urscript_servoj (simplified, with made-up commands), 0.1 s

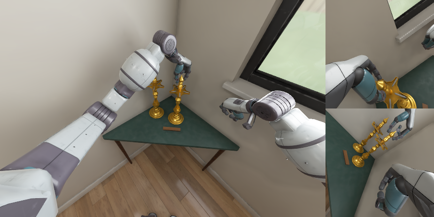R joints 23 55 -13 129 41 -75 -2, 574 -325 298, 20 -28 -94, 82 58 0, 0, tips 24 45 133, 27 71 136, 9 55 93. L joints 67 16 -39 93 50 -87 0, 752 -46 401, 0 0 -100, -67 75 0, 22, tips 20 -28 154, 26 -85 155, 9 -55 88. Torso joints 547. Base. Head 6 48. Camera 136 8 804, 67 7 -74, 10 -100 0
right: servoj([0.3987, 0.9513, -0.2232, 2.2524, 0.7241, -1.3080, -0.0384])
right: rq_move(255)
right: set_thumb([0.024, 0.045, 0.133])
right: set_index([0.027, 0.071, 0.136])
right: set_middle([0.009, 0.055, 0.093])
left: servoj([1.1645, 0.2786, -0.6850, 1.6228, 0.8786, -1.5168, 0.0066])
left: rq_move(208)
left: set_thumb([0.020, -0.028, 0.154])
left: set_index([0.026, -0.085, 0.155])
left: set_middle([0.009, -0.055, 0.088])
set_torso([0.547])
set_base([0.000, 0.000, 0.0000])
set_head([0.0995, 0.8388])

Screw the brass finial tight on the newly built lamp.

right: set_index([0.026, 0.071, 0.136])
right: set_middle([0.008, 0.055, 0.092])
left: rq_move(209)
left: set_thumb([0.021, -0.029, 0.154])
left: set_index([0.022, -0.087, 0.155])
left: set_middle([0.009, -0.054, 0.093])
set_base([0.000, 0.000, -0.0001])
set_head([0.0984, 0.8388])
